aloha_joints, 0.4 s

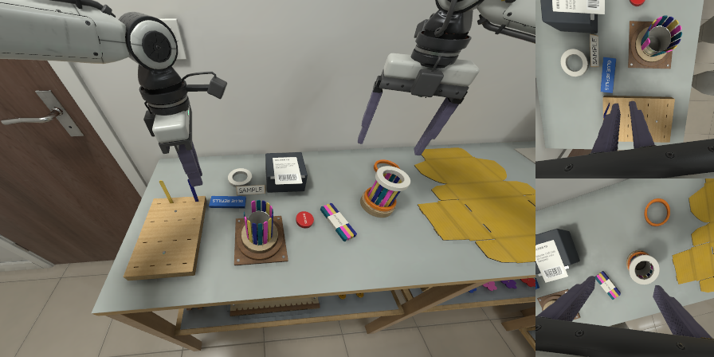R joints 113 51 -100 85 -76 99 -119, 501 -319 1047, 0 0 -100, -45 -89 0, 108. L joints 121 23 -121 88 120 -75 -29, 496 118 991, 0 -1 -100, -99 -14 0, 18. Torso joints 351. Base. Camera 150 -9 1321, 69 -7 -72, -11 -99 0
[2.104, 0.394, -2.107, 1.528, 2.096, -1.311, -0.498, 0.14, 1.971, 0.886, -1.748, 1.486, -1.331, 1.730, -2.076, 0.84, 0.351, 0.000, 0.000, 0.000]

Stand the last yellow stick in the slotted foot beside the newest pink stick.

[2.043, 0.540, -2.144, 1.390, 2.034, -1.359, -0.892, 0.14, 1.971, 0.886, -1.748, 1.485, -1.331, 1.730, -2.077, 0.84, 0.351, 0.000, 0.000, 0.000]
